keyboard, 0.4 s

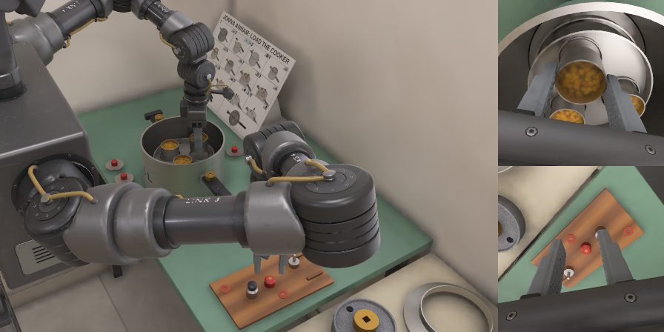R 68 792 686, 0 100 0, -100 0 1, 35. L -110 852 1189, 0 100 -1, 5 -1 -100, 50. Base. Camera 988, 2 62 78, 100 -3 0

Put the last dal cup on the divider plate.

L> f18 x6
